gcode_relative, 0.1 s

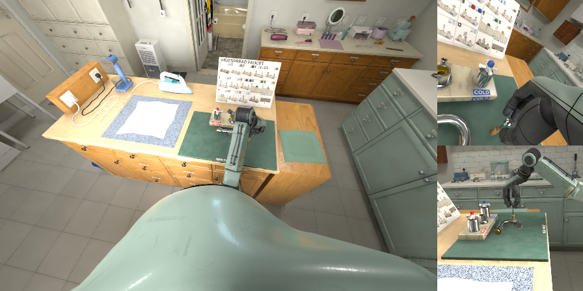R 587 -297 98, 0 0 -100, 48 -88 0, 22, tips 20 36 149, 31 77 150, 8 76 149, -13 48 80. Camera 100 -13 762, 55 -10 -83, -18 -98 0

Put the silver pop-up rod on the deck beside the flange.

G91 G1 X0.0 Y0.0 Z0.0 A0.0 B0.0 C0.0 S12.3
